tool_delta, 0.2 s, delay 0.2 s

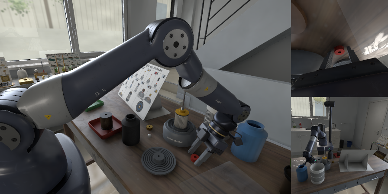R 198 422 414, -47 88 -6, 12 0 -99, 48. Base. Camera 438, 1 40 92, 100 -3 0

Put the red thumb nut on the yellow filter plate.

R499500500500500500452 B500500500
